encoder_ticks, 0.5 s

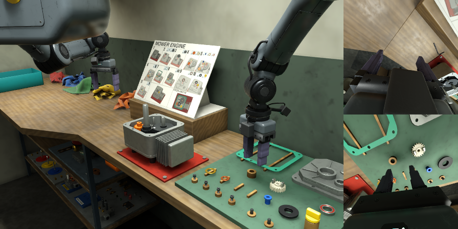R joints 75 78 -122 108 -46 -16 -24, 296 -444 96, 0 0 -100, -66 -75 0, 46. L joints 40 -7 25 59 -77 -111 61, 591 229 193, 0 0 -100, 0 -100 0, 94. Torso joints 657. Base. Camera -513 -499 521, 88 34 -34, 34 -94 -4
2903,2933,662,3279,1527,1865,1778,46,2505,1971,2329,2721,1172,784,2737,94,657,0,0,2048

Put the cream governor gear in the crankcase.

2861,2972,649,3175,1605,1936,1526,46,2505,1970,2331,2721,1172,781,2736,94,656,0,0,2048
